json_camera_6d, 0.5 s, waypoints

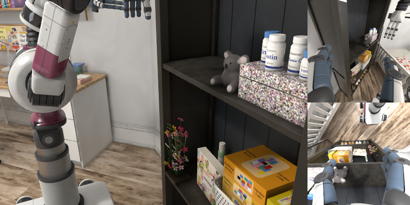R -47 -301 927, 5 93 36, -41 -31 86, 119, tips 0 -69 146, 23 68 147, 0 68 147, -23 68 147. L -187 -456 1279, 83 33 -44, -54 34 -77, 126, tips 0 76 145, 23 -74 147, 0 -74 147, -23 -74 147. Camera 1507, -4 -93 -37
{"right": {"position": [-0.047, -0.301, 0.927], "rotation": [-0.909, 0.194, -0.369, -0.413, -0.309, 0.856], "gripper": 0.119, "thumb": [0.000, -0.069, 0.146], "index": [0.023, 0.068, 0.147], "middle": [0.000, 0.068, 0.147], "ring": [-0.023, 0.068, 0.147]}, "left": {"position": [-0.187, -0.456, 1.279], "rotation": [0.103, -0.881, -0.462, -0.542, 0.339, -0.769], "gripper": 0.126, "thumb": [0.000, 0.076, 0.145], "index": [0.023, -0.074, 0.147], "middle": [0.000, -0.074, 0.147], "ring": [-0.023, -0.074, 0.147]}}

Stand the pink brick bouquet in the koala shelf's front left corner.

{"right": {"position": [-0.012, -0.247, 0.974], "rotation": [-0.738, 0.270, -0.619, -0.667, -0.147, 0.731], "gripper": 0.111, "thumb": [0.000, -0.065, 0.145], "index": [0.023, 0.062, 0.146], "middle": [0.000, 0.062, 0.146], "ring": [-0.023, 0.062, 0.146]}, "left": {"position": [-0.186, -0.456, 1.279], "rotation": [0.104, -0.881, -0.461, -0.543, 0.338, -0.769], "gripper": 0.126, "thumb": [0.000, 0.076, 0.145], "index": [0.023, -0.074, 0.147], "middle": [0.000, -0.074, 0.147], "ring": [-0.023, -0.074, 0.147]}}
